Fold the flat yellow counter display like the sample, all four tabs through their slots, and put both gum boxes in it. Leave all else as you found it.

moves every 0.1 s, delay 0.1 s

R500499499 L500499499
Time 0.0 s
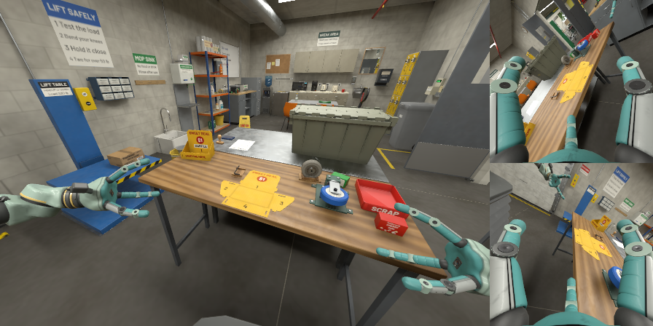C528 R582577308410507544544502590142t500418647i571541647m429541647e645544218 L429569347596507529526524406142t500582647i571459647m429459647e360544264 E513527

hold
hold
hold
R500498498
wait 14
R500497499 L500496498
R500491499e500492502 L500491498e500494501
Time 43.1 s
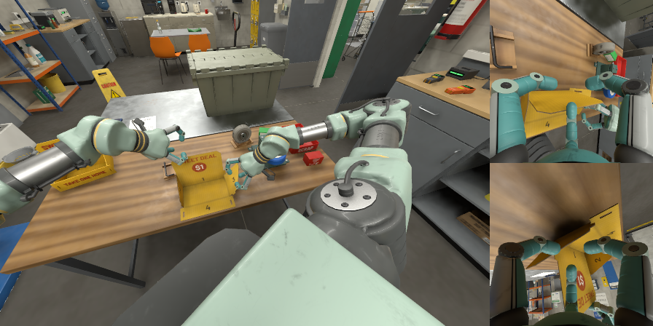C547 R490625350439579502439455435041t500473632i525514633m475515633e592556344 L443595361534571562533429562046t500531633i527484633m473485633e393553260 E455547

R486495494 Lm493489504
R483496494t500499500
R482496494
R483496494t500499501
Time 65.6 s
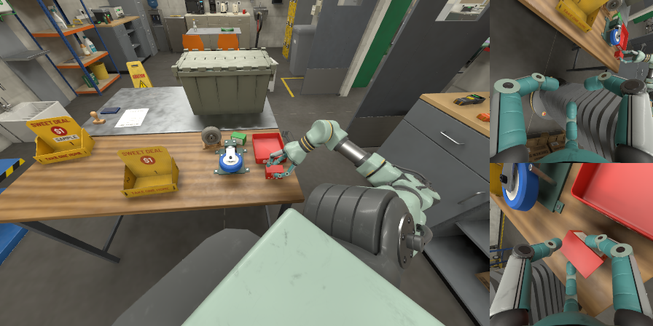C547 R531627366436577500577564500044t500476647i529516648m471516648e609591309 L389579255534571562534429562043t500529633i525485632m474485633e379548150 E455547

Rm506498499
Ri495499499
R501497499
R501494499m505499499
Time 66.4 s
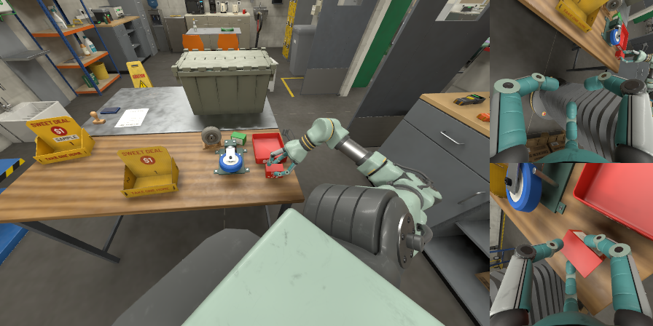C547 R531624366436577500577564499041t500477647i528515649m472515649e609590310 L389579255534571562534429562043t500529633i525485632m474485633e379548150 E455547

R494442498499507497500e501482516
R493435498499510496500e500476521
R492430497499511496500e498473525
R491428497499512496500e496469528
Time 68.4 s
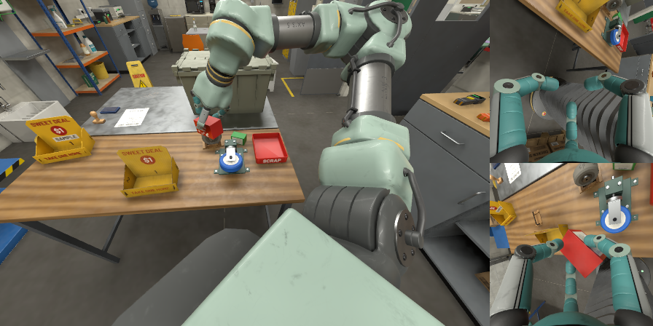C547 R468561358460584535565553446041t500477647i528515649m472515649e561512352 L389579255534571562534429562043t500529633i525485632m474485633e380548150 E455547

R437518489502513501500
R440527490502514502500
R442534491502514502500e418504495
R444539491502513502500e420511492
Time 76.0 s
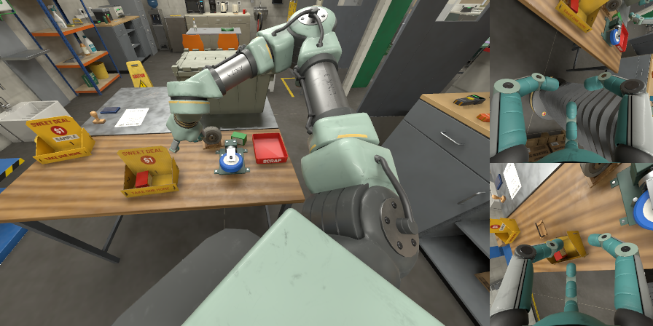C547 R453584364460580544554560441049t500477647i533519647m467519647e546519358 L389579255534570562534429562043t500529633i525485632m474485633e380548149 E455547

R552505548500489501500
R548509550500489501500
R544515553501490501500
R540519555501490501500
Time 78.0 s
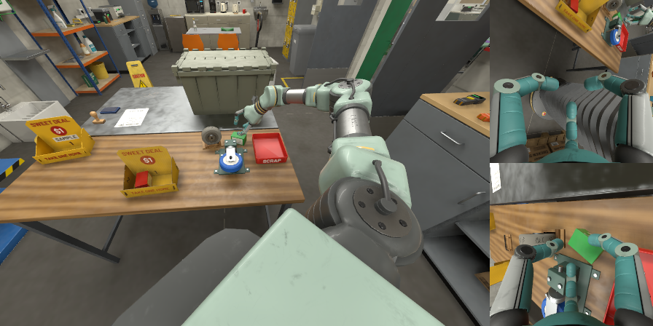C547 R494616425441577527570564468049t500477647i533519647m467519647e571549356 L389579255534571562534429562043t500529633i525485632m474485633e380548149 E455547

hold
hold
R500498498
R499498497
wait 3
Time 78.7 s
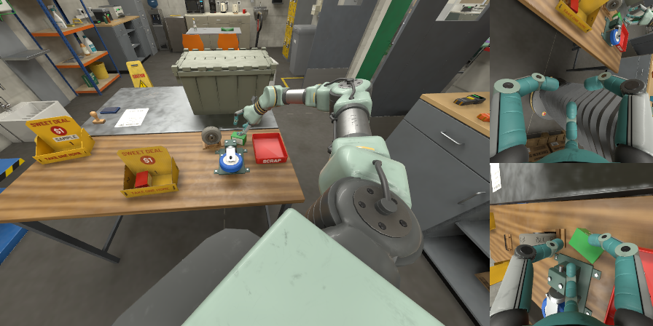C547 R494616424441577527570564468049t500477647i533519647m467519647e571549356 L389579255534571562534429562043t500529633i525485632m474485633e380548149 E455547

R499501500500498500500t500485500i506504499m494504499
R498504500500497500500t500478500
R497509501500496500500i505503500
R496513501500495500500m498501500
R496516501500495500500
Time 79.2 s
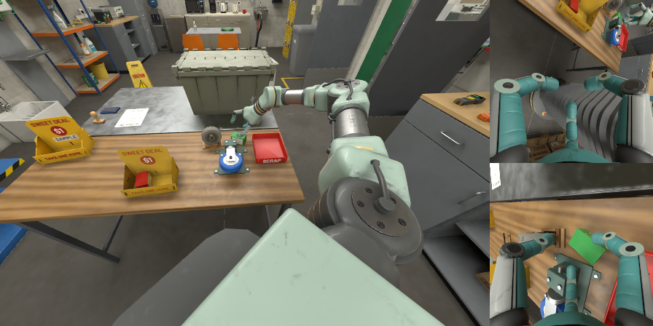C547 R493617425441577525571564470070t500458647i538522646m462522646e570550357 L389579255534571562534429562043t500529633i525485632m474485633e380548149 E455547

R496519501500495500500
R497518500
R498516500
R499510499
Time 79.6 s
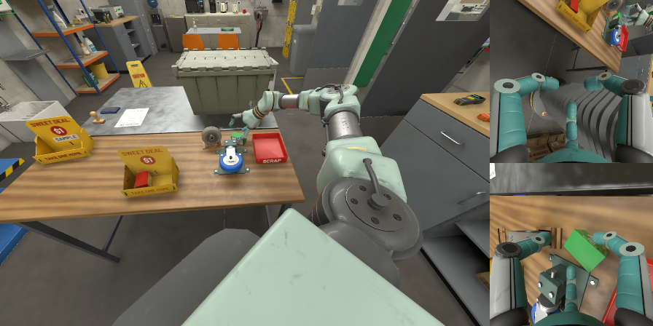C547 R492623425440577521572564474073t500455647i539523647m461522646e566553358 L389579255534571562534429562043t500529633i525485632m474485633e380548149 E455547

R500506499
R501503499
hold
hold
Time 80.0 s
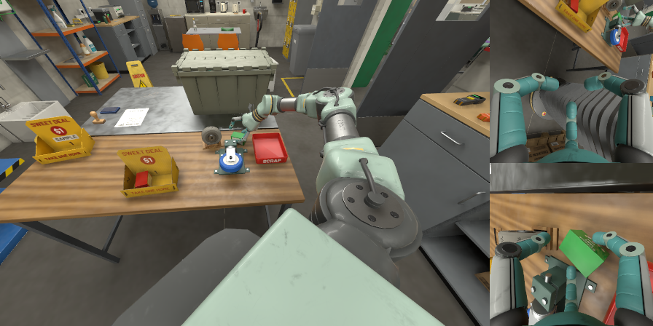C547 R492627425440577521572564474073t500455647i539523647m461522646e565555359 L389579255534571562534429562043t500529633i525485632m474485633e380548149 E455547

hold
Rt500508500i494497500m505497500
Rt500506501i497498501m503498501
Rt500506501i497498501m503498501
Rt500506500i497498501m503498501
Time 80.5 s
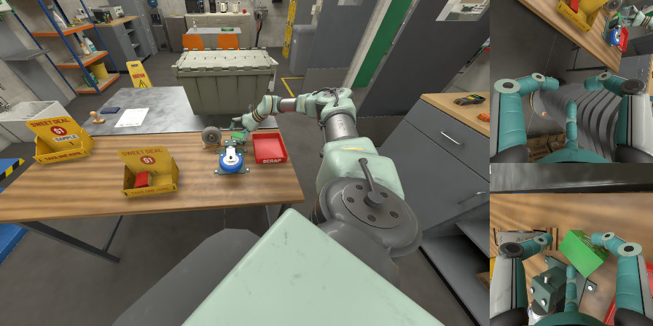C547 R492627425440577521572564474065t500461647i536521647m464521647e565555359 L389579255534571562534429562043t500529633i525485632m474485633e380548149 E455547

Rt500507500i496498501m503498501
Rt500508500i495497501m504498501
Rt500507500i495497500m504498501
Rt500508499i494497499m505497500
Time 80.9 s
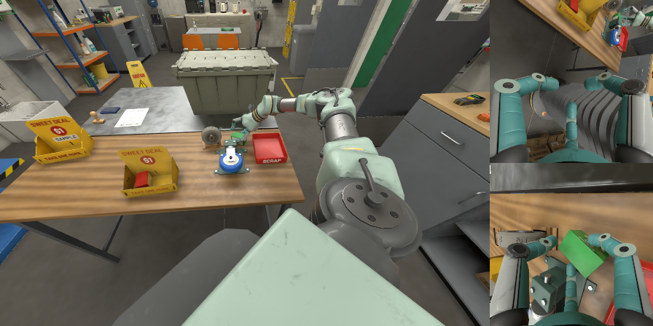C547 R492627425440577521572564474055t500468648i532519648m467519648e565555359 L389579255534571562534429562043t500529633i525485632m474485633e380548149 E455547

Rt500506499i494497499m505497499
Rt500504499i495497499m506497499
Ri495497499m506497499
hold
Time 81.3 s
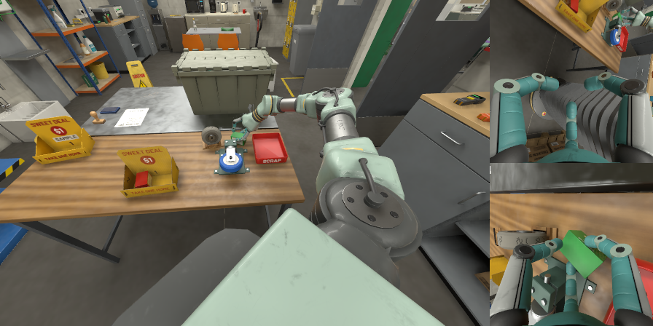C547 R492627425440577521572564474043t500476647i528516648m471516648e565555359 L389579255534571562534429562043t500529633i525485632m474485633e380548149 E455547

Ri495498499
Rm504499499
R500496499i495499499
R500493499
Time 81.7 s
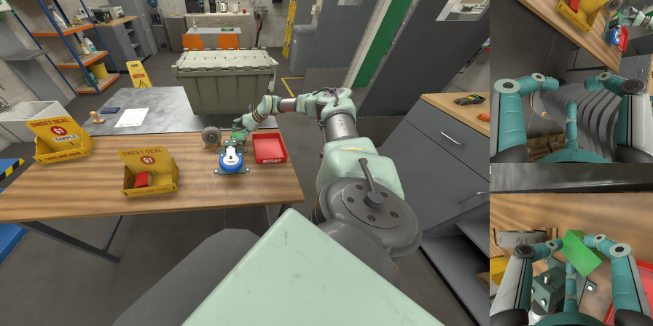C547 R492627425440577521572564474042t500477647i528515648m471515648e565555359 L389579255534571562534429562043t500529633i525485632m474485633e380548149 E455547

R501487497
R503479495500501500500
R505468491499504499500e513479497
R507457486498506498500
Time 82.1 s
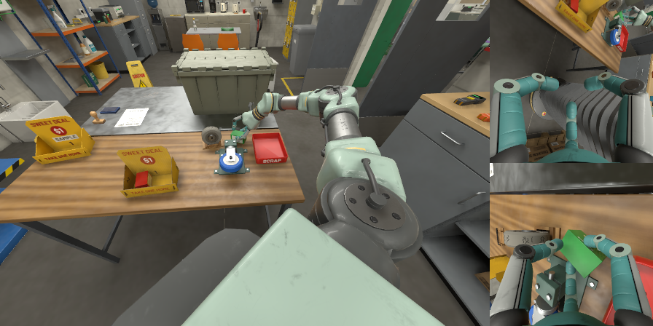C547 R492622424440577522572564473042t500477647i528515648m471515648e568552358 L389579255534571562534429562043t500529633i525485632m474485633e380548149 E455547

R510447480498509497500
R513442474497512496500
R514439471497514496500
R513438469497516496500
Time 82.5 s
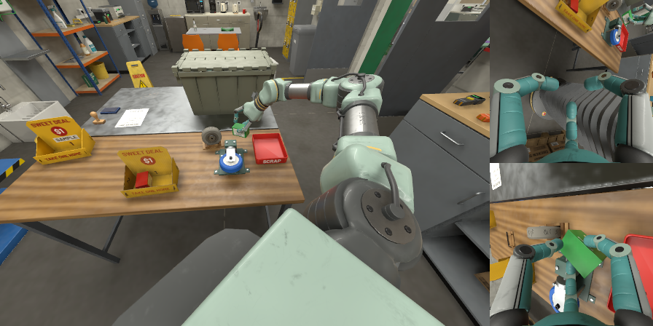C547 R495607418445579526571561464042t500477647i528515648m471515648e575545355 L389580255534571562534429562043t500529633i525485632m474485633e380548149 E455547

R508442467497516496500
R500448463497517497500
R488456459498517497500
R475465455498517497500
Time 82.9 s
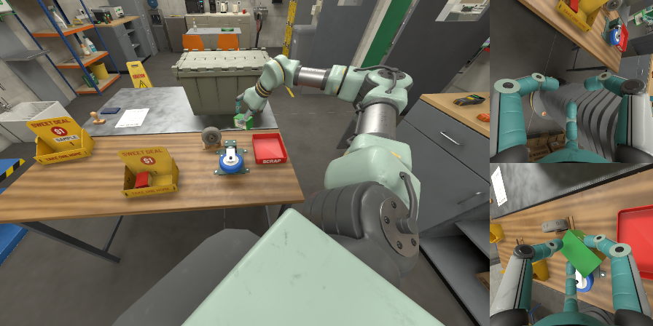C547 R497589408453582533565557450042t500477647i528515648m471515648e583541350 L389580255534571562534429562043t500529633i525485632m474485633e380548149 E455547

R465473451499517497500
R457479449499517498500
R454483448499517498500
R452487449500516499500
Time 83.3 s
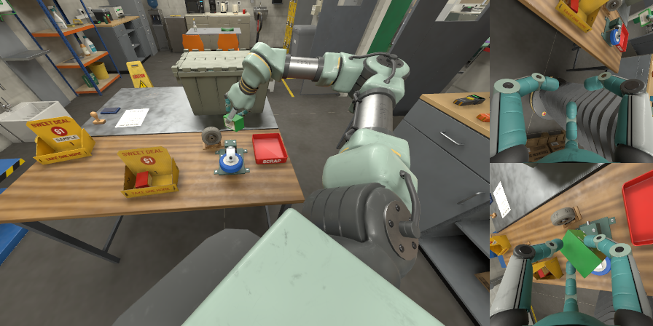C547 R486580392463584540556555437042t500477647i528515648m471515648e578535352 L389580255534571562534429562043t500529633i525485632m474485633e380548149 E455547

R451489449500516499500e435461512
R450492450500516499500
R449495452501516499500
R448501456501516500500
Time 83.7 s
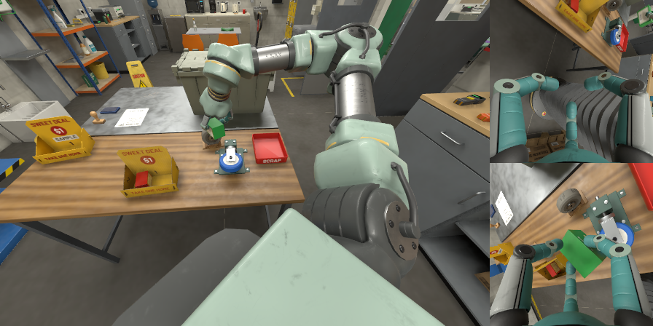C547 R470576376473584546544554428042t500477647i528515648m471515648e559522356 L389579255534571562534429562043t500529633i525485632m474485633e380548149 E455547

R447510461502516500500e411478497
R446519466502517501500e409488493
R446526471503517501500e407497488
R445532474503516501500
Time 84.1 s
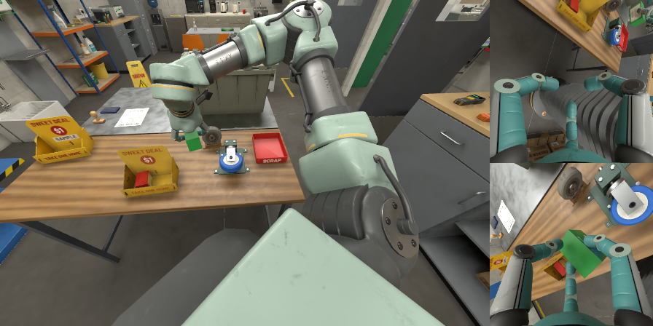C547 R450581363484583554528556422042t500477647i528515648m471515648e523513355 L389579255534571562534429562043t500529633i525485632m474485633e380548150 E455547

R446535476503515501500
R446536478504515502500
R448536479504515502500
R450535481505514502500
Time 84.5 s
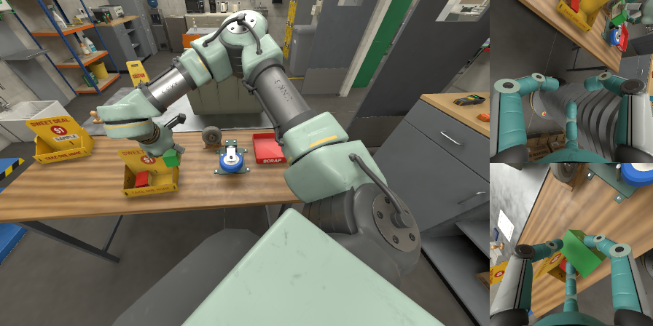C547 R434592356492581558515559421042t500477647i528515648m471515648e502517351 L389579255534571562534429562043t500529633i525485632m474485633e380548150 E455547

R456534485504513502500
R462532491504510502500
R472528499503508502500
R482523505502505502500
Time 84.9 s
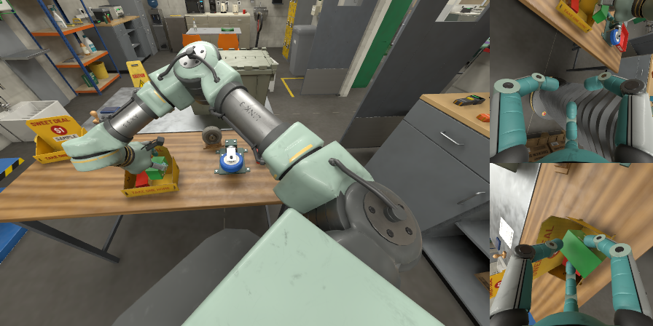C547 R418605352500577563502563423042t500477647i528515648m471515648e478530340 L389579255534570562534429562043t500529633i525485632m474485633e381548150 E455547

R491516509
R497511509501501501500
R501506507
hold
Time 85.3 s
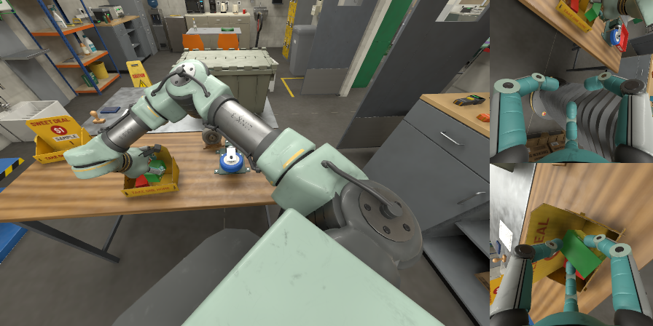C547 R415610354501577564499564423042t500477647i528515648m471515648e475534339 L389579255534570562534429562043t500529633i525485632m474485633e381548150 E455547

hold
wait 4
R503499501
hold
hold
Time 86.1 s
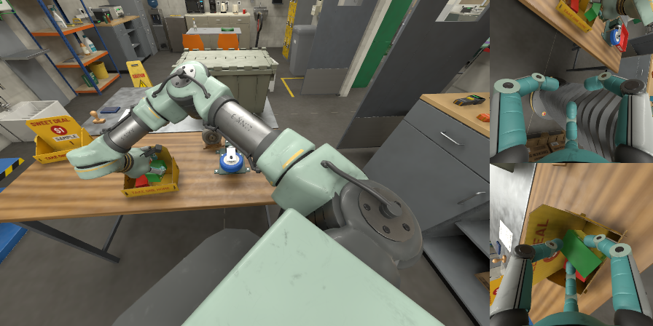C547 R416610355501577564499564423042t500477647i528515648m471515648e476535339 L389579255534570562534429562043t500529633i525485632m474485633e381548150 E455547

hold
R501500501
R501503503
R501508504
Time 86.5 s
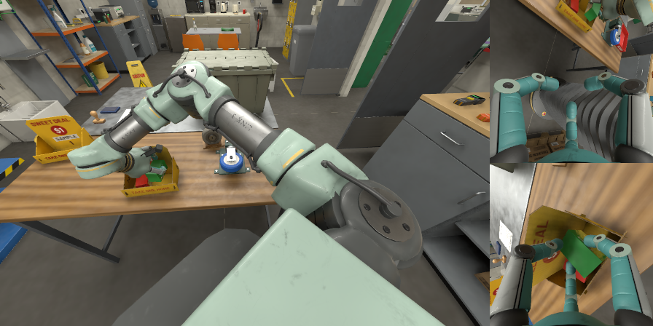C547 R416611356501577564499564423042t500477647i528515648m471515648e476535339 L389579255534570562534429562043t500529633i525485632m474485633e381548150 E455547

R501514505
R501520505
R501524505
R501526503
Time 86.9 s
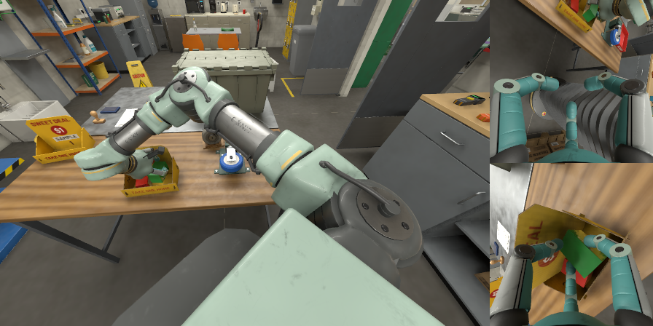C547 R416615357501577564499564423042t500477647i528515648m471515648e475538340 L389579255534570562534429562043t500529633i525485632m474485633e381548150 E455547

R501525501
R501520499
R501515500
R502509499
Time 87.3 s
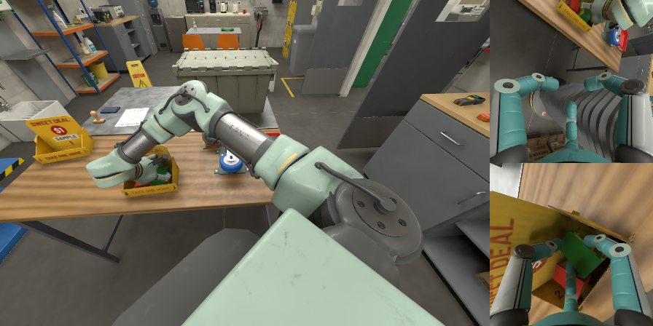C547 R415623358501577564499564423042t500477647i528515648m471515648e474545340 L389579255534570562534429562043t500529633i525485632m474485633e381548150 E455547

R502505500
hold
hold
hold
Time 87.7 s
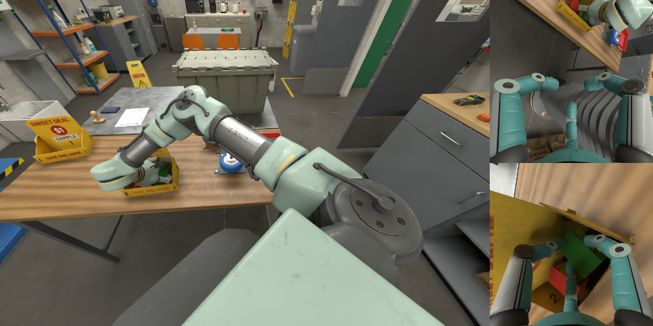C547 R416626358501577564499564423042t500477647i528515648m471515648e474547339 L389579255534570562534429562043t500529633i525485632m474485633e381548150 E455547

Ri504502500m496503500
Ri505503500m495503500
hold
Rm495503500
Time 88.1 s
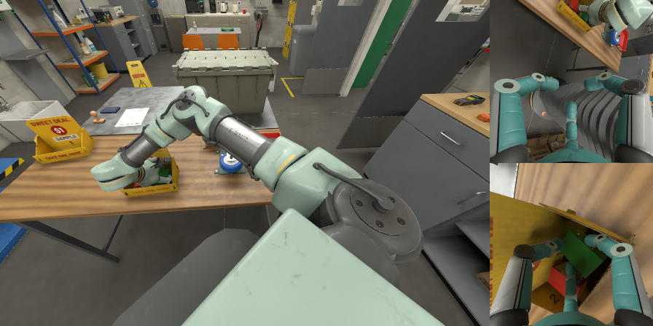C547 R416626358501577564499564423045t500477647i530516648m469516648e474547340 L389579255534570562534429562043t500529633i525485632m474485633e381548150 E455547

R501500500i499500500m496502500
Ri499499500
Rm499501500
Rm501500501
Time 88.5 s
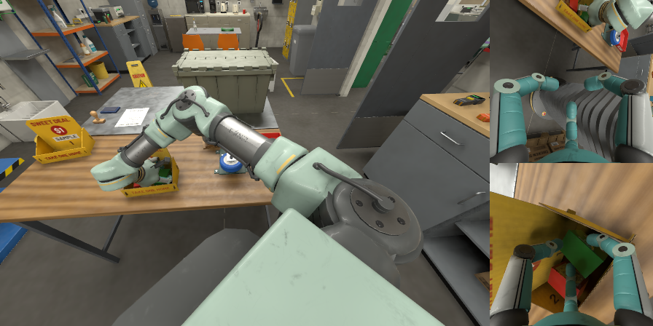C547 R415627358501577564499564423049t500477646i531517648m466518648e474547339 L389579255534570562534429562043t500529633i525485632m474485633e380548150 E455547

Rm504499501
hold
Rm503499500
Ri501501499m499501499
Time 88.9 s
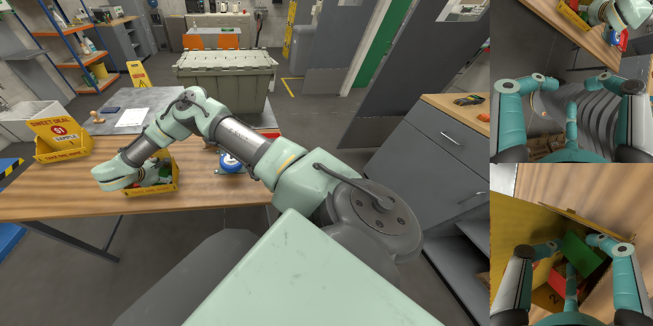C547 R415627358501577564499564423046t500477646i531516648m469517649e474547339 L389579255534570562534429562043t500529633i525485632m474485633e381548150 E455547

Ri501502499m497502499
Rm497502499
R502497499t500483496i503503496m497502495
R502494499t500483500i501501499m500500498
R502488497t500491500i496498499m505497498
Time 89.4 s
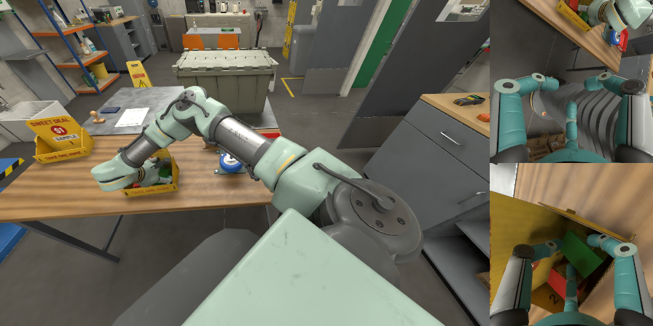C547 R415627358501577564499564423051t500473646i532518646m467519647e474547339 L389579255534570562534429562043t500529633i525485632m474485633e381548150 E455547

R502480495t500505498i490494497m511494497
R501471490
R501462485
R502456477t500493498i510505498m490506498
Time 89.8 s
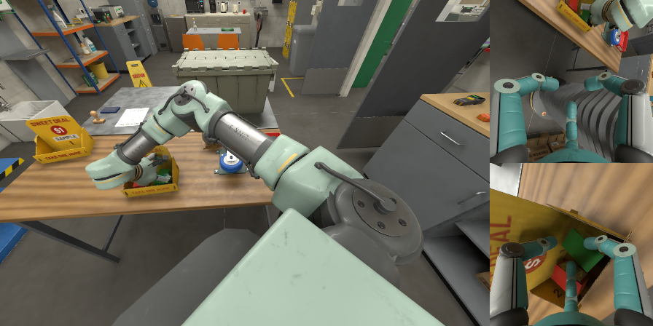C547 R416622356501577564499564423043t500468644i524514643m475514643e474543339 L389579255534570562534429562043t500529633i525485632m474485633e381548150 E455547

R503452470t500493501i509505501m492505501
R505451463t500493499i510506499m491506499
R506452459
R507456458
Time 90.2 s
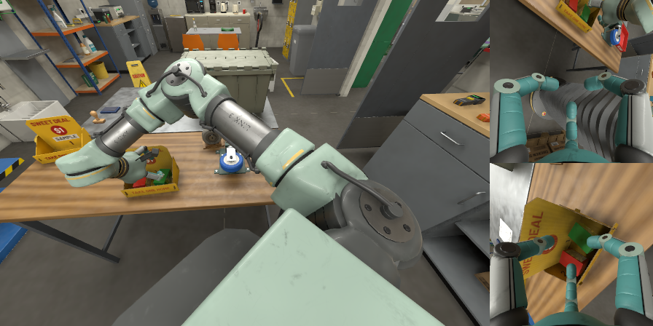C547 R416607347501577564499564423058t500462643i532518642m469518642e474532337 L389579255534570562534429562043t500529633i525485632m474485633e381548150 E455547

R507462461
R507470468m499500500
R506479477
R504487486
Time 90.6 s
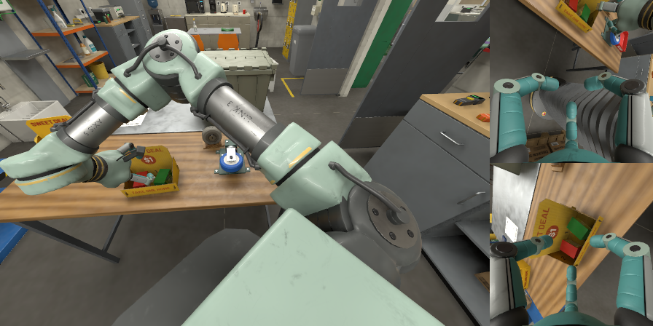C547 R418594334501577564499564423063t500460642i534520641m466520641e472521331 L389579255534570562534429562043t500529633i525485632m474485633e380548150 E455547

R503493493
hold
hold
hold
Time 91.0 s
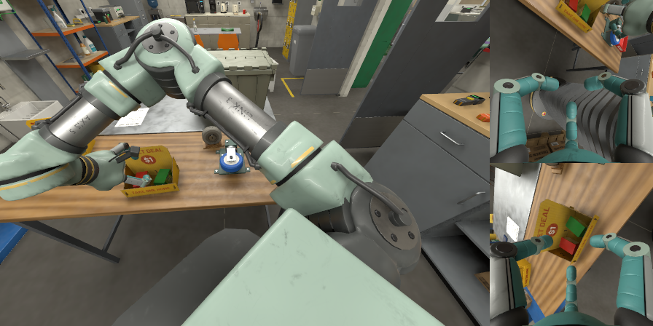C547 R418591331501577564499564423063t500460642i534520641m466520641e472518330 L389579255534570562534429562043t500529633i525485632m474485633e380548150 E455547

hold
hold
hold
hold
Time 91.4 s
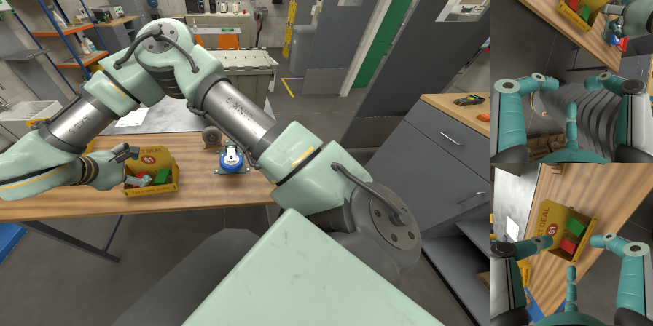C547 R418591331501577564499564423063t500460642i534520641m466520641e472518330 L389579255534570562534429562043t500529633i525485632m474485633e380548150 E455547

hold
hold
hold
hold
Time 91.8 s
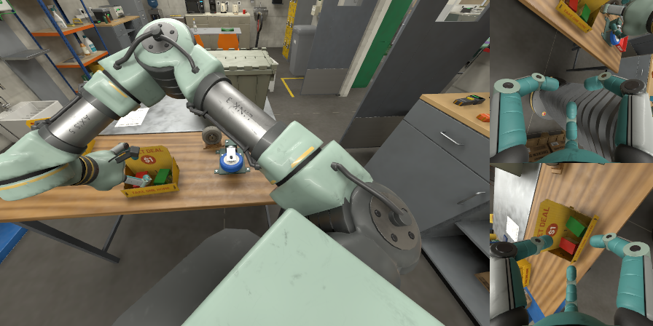C547 R418591331501577564499564423063t500460642i534520641m466520641e472518330 L389579255534570562534429562043t500529633i525485632m474485633e380548150 E455547

done
